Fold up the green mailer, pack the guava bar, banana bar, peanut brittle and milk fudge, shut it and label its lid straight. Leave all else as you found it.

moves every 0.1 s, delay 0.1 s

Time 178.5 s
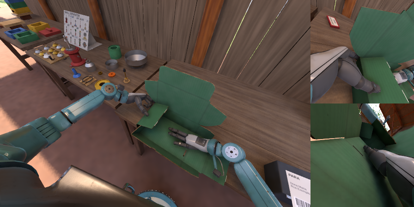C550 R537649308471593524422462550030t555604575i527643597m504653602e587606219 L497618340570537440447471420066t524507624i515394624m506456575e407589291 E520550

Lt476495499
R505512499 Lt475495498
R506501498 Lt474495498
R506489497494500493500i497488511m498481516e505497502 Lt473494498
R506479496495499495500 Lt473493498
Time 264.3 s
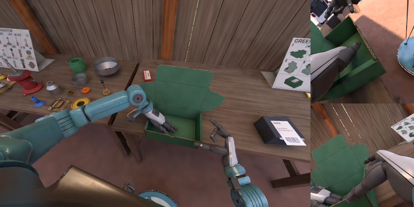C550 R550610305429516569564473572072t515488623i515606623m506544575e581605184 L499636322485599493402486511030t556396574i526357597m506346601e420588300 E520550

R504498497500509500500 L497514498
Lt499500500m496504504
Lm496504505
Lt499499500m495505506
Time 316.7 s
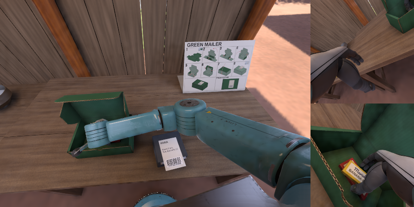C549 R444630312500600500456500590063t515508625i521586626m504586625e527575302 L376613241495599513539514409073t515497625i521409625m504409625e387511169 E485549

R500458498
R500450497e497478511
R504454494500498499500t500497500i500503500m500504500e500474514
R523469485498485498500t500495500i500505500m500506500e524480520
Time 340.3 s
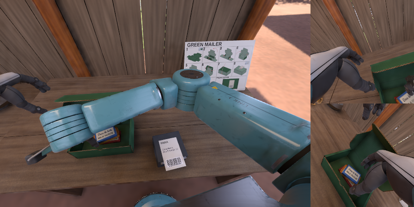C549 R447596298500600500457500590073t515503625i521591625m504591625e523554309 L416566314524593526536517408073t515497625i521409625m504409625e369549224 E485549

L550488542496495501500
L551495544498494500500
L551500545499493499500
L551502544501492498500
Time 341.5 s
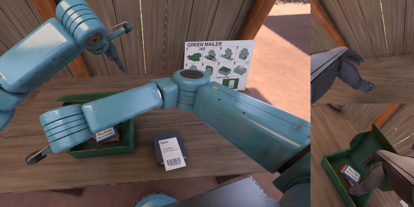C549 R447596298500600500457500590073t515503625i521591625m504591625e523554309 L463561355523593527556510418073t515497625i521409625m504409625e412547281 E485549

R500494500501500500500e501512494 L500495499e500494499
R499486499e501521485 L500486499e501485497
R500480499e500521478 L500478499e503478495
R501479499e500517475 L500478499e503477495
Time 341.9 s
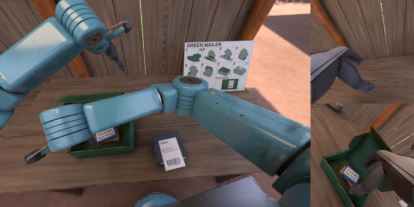C549 R447595299500600500457500590073t515503625i521591625m504591625e523560306 L463561356523593528557510418073t515497625i521409625m504409625e412545281 E485549

R500484500500500500500e499516474 L500484501e503481495
R500492501e497520474 L500493502e502489497
Re497519481
hold
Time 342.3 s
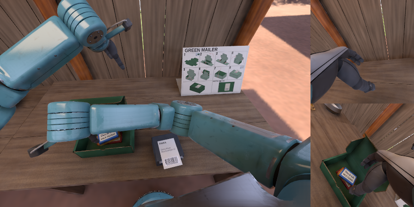C549 R446596302500600500456500590073t515503625i521591625m504591625e522576299 L462561359523593528556510418073t515497625i521409625m504409625e412546282 E485549

hold
hold
hold
B500501499
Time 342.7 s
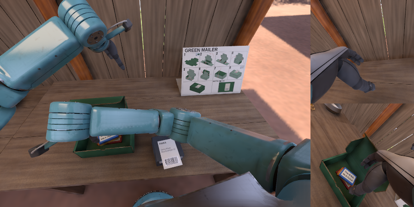C549 R446596302500600500457500590073t515503625i521591625m504591625e521578297 L462561359523593528556510418073t515497625i521409625m504409625e412546282 E485549

B498506496
B495514490
B492523482
B489532475
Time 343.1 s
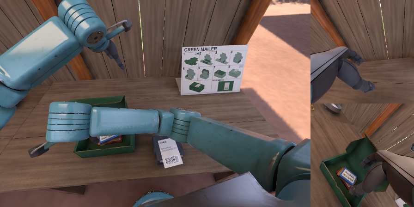C549 R446596302500600500456500590073t515503625i521591625m504591625e520578296 L462561359523593527556510418073t515497625i521409625m504409625e411546281 E485549

B486540470
B484547465
B483552460
B482557457
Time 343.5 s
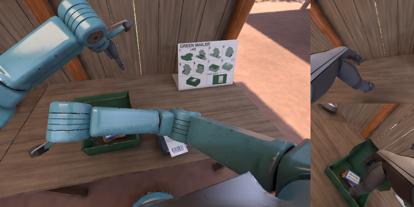C549 R446596302500600500456500590073t515503625i521591625m504591625e521578297 L462561359523593528556510418073t515497625i521409625m504409625e412546282 E485549

B481561454
B480563452
B480563452
B481562453
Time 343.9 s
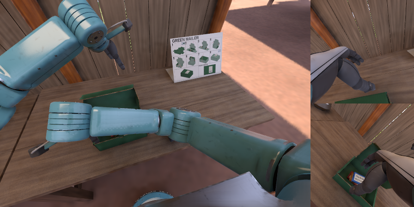C549 R446596302500600500456500590073t515503625i521591625m504591625e520578294 L462561359523593528556510418073t515497625i521409625m504409625e410546282 E485549

B481559455
B482556457
L500500500 B483552460
B485546465
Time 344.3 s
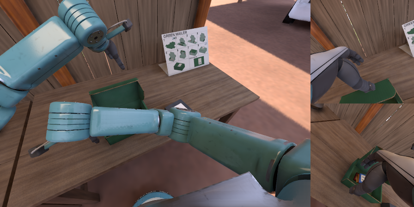C549 R446596302500600500457500590073t515503625i521591625m504591625e521578297 L462561359523593528556510418073t515497625i521409625m504409625e412546282 E485549

B487538471
B490530477
R501500501 B493522483
B496513489
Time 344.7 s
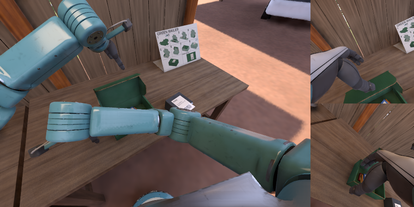C549 R446596302500600500457500590073t515503625i521591625m504591625e521578297 L462561359523593528556510418073t515497625i521409625m504409625e412546282 E485549

B498505496
hold
hold
hold
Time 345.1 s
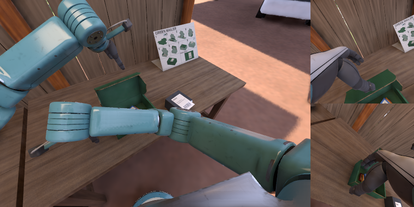C549 R446596302500600500457500590073t515503625i521591625m504591625e521578297 L462561359523593528556510418073t515497625i521409625m504409625e412546282 E485549

hold
hold
Rt500498500i499503500m500493498
Rt500493500i497508500m500473489
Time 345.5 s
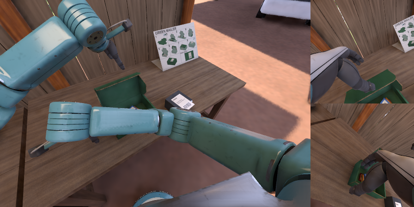C549 R446596302500600500457500590073t515503625i521591625m504591625e521578297 L462561359523593528556510418073t515497625i521409625m504409625e412546282 E485549

Rt500488499i495512499m501460471
Rt500488498i495511498m502463459
Rm502480462
Rt500496499m501493478
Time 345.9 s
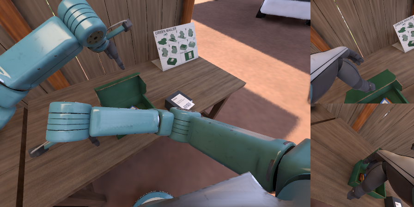C549 R446596302500600500457500590070t515492624i517603625m505551597e521578297 L462561359523593528556510418073t515497625i521409625m504409625e412546282 E485549

hold
Rm500499497
hold
R502501501500500502500t500508502i500493502m500500499 L500501500t500502500i500498500m500498500
R514509507501497514500t500514502i500487502e539513514 L501507498t500508500i500492500m500492500
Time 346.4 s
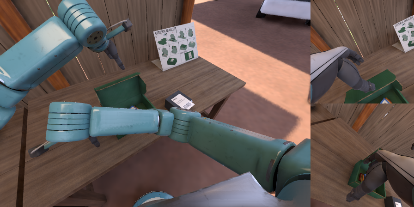C549 R446596302500600500457500590071t515488623i515605624m506543575e521578297 L462561359523593528556510418073t515497625i521409625m504409625e412546282 E485549

R528519514502494529500t500516501i500484501e580533512 L503514496499500500500t500513499i500490500m500487500
R540526517501496537500t500512500i500488500e606546494 L506518495t500512498i500491500m500487500
R547529516499502540500t500510500i500490500e612544471 L506517493498499500500i500493499
R551533514497511534500t500512500i500488500 L503516493t500503499
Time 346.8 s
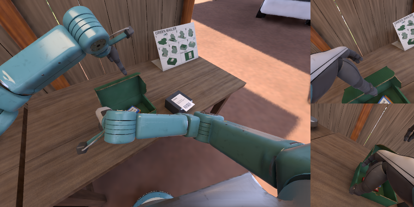C549 R452601306473596501454486588049t515503625i515590626m506544574e549590299 L463565358523594527556510418093t515507624i521400625m504399625e412549281 E485549

R554535513494525523500t500513500i500488500 L500517498499499501500
R553536513492531517500t500511500i500489500 L499516502i500499500
R549536514492527520500t500509500i500495500e541512446 L499514502
R543533516494519522500t500507500i500495500e539502456 L499513501
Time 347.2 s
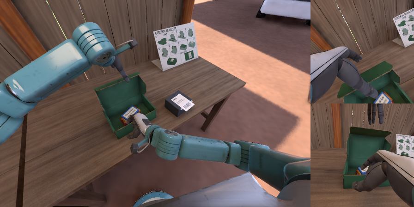C549 R472614312436577509485477596029t515516625i515576626m506544574e580602278 L464572356522594526557509419096t515512623i521395624m504394625e412552281 E485549

R533528516495511520500t500503500i500496500e529498469 L499513503
R524525517494506516500t500500499i500497500 L497513505501500500500
R517524519493505512500t500505499i500493499m500500498 L497514505502500500500
R513523520493505510500t500501500i500499500m500500499 L498512503
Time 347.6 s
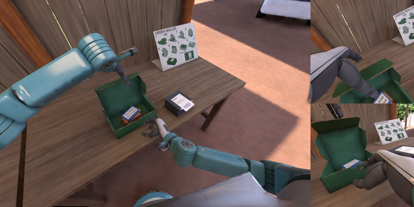C549 R489627320419555519515488598019t515523624i515570626m506544574e593602264 L463578358522594526557509419096t515512623i521396625m504394625e412555280 E485549

R510522520494505508500m500500501 L499506501501501499500
R507518516495504505500m500500501
L500500500500500500500
R501502502
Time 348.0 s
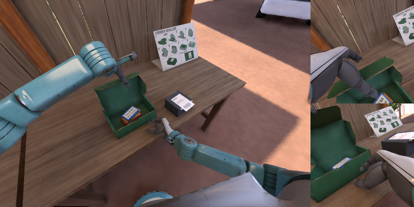C549 R493635328414547519521498598016t515525624i516569626m506543574e592603261 L463581358523593528557510418096t515512623i521396625m504394625e411557279 E485549

hold
hold
hold
hold
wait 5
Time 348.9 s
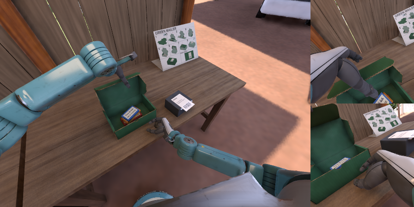C549 R494636329414547520522500597017t515524624i516569626m506543574e592603261 L463581358522593528557510419096t515512623i521396625m504394625e411557279 E485549

R497500503 L499515501
R495500506 L498529502
R494500508 L499529500
R495500508 L502518495e499507497
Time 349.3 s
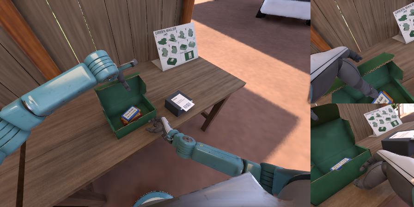C549 R492636330414547520522499598017t515524624i516569626m506543574e591604262 L463587359522594527557510419096t515512623i521396625m504394625e411560278 E485549

R496500507 L510508486e499504498
R496500507 L516503477e501505498
L520504472499500499500e503507498
L520505471498500499500e504507499
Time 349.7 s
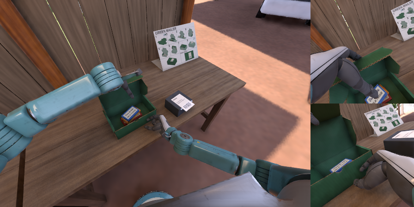C549 R490636333414547520522500597016t515524624i516568625m506543574e589604265 L467593352522593528557510419096t515512623i521395625m504394625e411563277 E485549

L520508473497500498500e505508499
R499499501i499502500 L518509475496500497500t500492502m500503500
L516508478495500497500t500486501i500501500m500501500
L513508482494500497500t500484501
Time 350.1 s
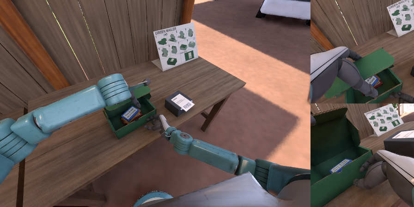C549 R490636333414547520522500597016t515524624i515568625m506543574e589604265 L474595342525594525558506419096t515511623i521395624m504393625e413567276 E485549

Ri500503500 L509507488495500496500t500493501i500501501
L506506492495500497500t500501501i500502501m500503501
Ri500503501 L503504495496500498500t500501501i500504501m500504501
R500500500i500503501 L502503498497500498500
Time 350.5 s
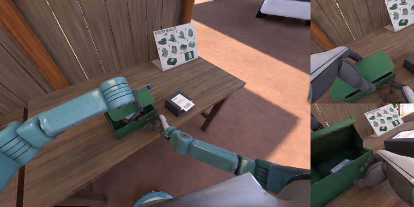C549 R490636334414547520522500597017t515524624i515568625m506543574e588604265 L479598336529594518558498419089t515499625i521397625m504392625e415570276 E485549

L500502500t500496500i500505501m500506500
Ri499504500 L498502503m500505500
L497502504501500501500
L496504505502500501500t500498500i500503501m500504501
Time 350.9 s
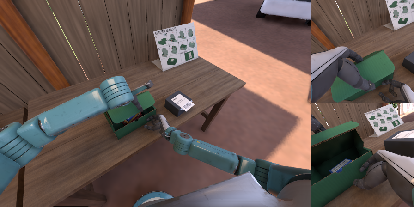C549 R490636333414547520522500597017t515524624i515569625m506543574e588604265 L478599336531594516558495419081t515496625i521402626m504397625e415570276 E485549

L495507507504500503500t500498500i500503500
Ri500503501 L494511509506500505500m500503500
L495512507510500507500m500502500
Ri500503501 L496512505513500508500t500498500i500501500m500502500
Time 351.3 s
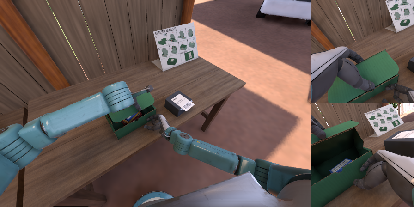C549 R490636334414547520522500597017t515524624i515570625m506543574e588604265 L476602339525594523558504419077t516495625i521405626m504400625e414571275 E485549

L497512504512500508500i500502500m500502500e500504498
L496512506509500507500
L495512508t499498500i500502500
L493511510500500500500t499497500i500502500m500502500
